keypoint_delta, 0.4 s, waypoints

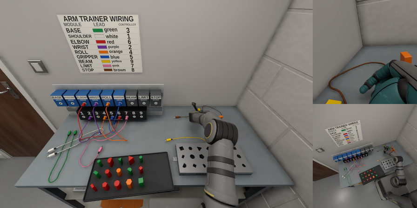R 341 630 674, 4 60 80, 100 0 -4, 14, tips 13 21 105, 13 57 105, 5 36 62. Base. Camera 667, 0 63 77, 100 0 0

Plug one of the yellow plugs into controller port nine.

R500510551488499496479499501t500500500i501500500m500500500 B500500500
